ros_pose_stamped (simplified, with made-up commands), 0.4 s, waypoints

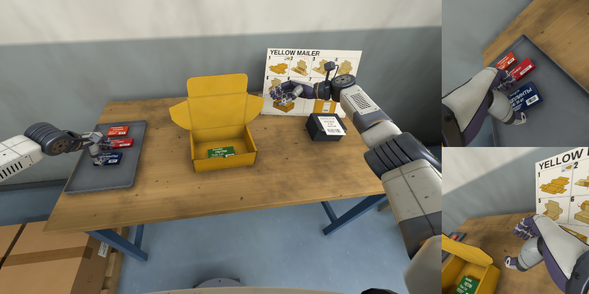R 744 -248 171, -12 86 -50, 99 14 0, 54, tips 15 12 124, 21 81 126, 4 82 125, -12 82 122, -27 84 109. L 575 431 44, 0 0 -100, -100 -4 0, 66, tips 15 -6 125, 21 -87 125, 4 -87 125, -13 -89 121, -27 -88 110. Base. Head -2 49. Camera 128 -3 580, 66 -2 -75, -3 -100 0
right_pose: {position: {x: 0.7438, y: -0.2478, z: 0.1711}, orientation: {x: -0.569, y: -0.654, z: -0.328, w: 0.374}}
right_gripper: {position: 0.0541}
right_thumb: {thumb_x: 0.0148, thumb_y: 0.0124, thumb_z: 0.1240}
right_index: {index_x: 0.0211, index_y: 0.0813, index_z: 0.1255}
right_middle: {middle_x: 0.0045, middle_y: 0.0817, middle_z: 0.1255}
right_ring: {ring_x: -0.0123, ring_y: 0.0819, ring_z: 0.1221}
right_little: {little_x: -0.0274, little_y: 0.0842, little_z: 0.1089}
left_pose: {position: {x: 0.5755, y: 0.4312, z: 0.0439}, orientation: {x: 0.722, y: -0.692, z: 0.001, w: 0.003}}
left_gripper: {position: 0.0665}
left_thumb: {thumb_x: 0.0148, thumb_y: -0.0059, thumb_z: 0.1245}
left_index: {index_x: 0.0209, index_y: -0.0874, index_z: 0.1254}
left_middle: {middle_x: 0.0039, middle_y: -0.0873, middle_z: 0.1253}
left_ring: {ring_x: -0.0130, ring_y: -0.0887, ring_z: 0.1214}
left_little: {little_x: -0.0271, little_y: -0.0882, little_z: 0.1095}
base: {forward: 0.0000, left: 0.0000, turn_left: 0.000}
head: {pan: -0.033, tilt: 0.850}

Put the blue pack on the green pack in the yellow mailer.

right_pose: {position: {x: 0.7442, y: -0.2475, z: 0.1709}, orientation: {x: -0.569, y: -0.654, z: -0.328, w: 0.374}}
right_gripper: {position: 0.0543}
right_thumb: {thumb_x: 0.0149, thumb_y: 0.0121, thumb_z: 0.1240}
right_index: {index_x: 0.0211, index_y: 0.0820, index_z: 0.1253}
right_middle: {middle_x: 0.0045, middle_y: 0.0818, middle_z: 0.1254}
right_ring: {ring_x: -0.0124, ring_y: 0.0816, ring_z: 0.1221}
right_little: {little_x: -0.0272, little_y: 0.0839, little_z: 0.1088}
left_pose: {position: {x: 0.5768, y: 0.4319, z: 0.0191}, orientation: {x: 0.725, y: -0.688, z: -0.002, w: -0.001}}
left_gripper: {position: 0.0668}
left_thumb: {thumb_x: 0.0150, thumb_y: -0.0056, thumb_z: 0.1245}
left_index: {index_x: 0.0217, index_y: -0.0877, index_z: 0.1255}
left_middle: {middle_x: 0.0039, middle_y: -0.0874, middle_z: 0.1253}
left_ring: {ring_x: -0.0130, ring_y: -0.0885, ring_z: 0.1214}
left_little: {little_x: -0.0275, little_y: -0.0902, little_z: 0.1095}
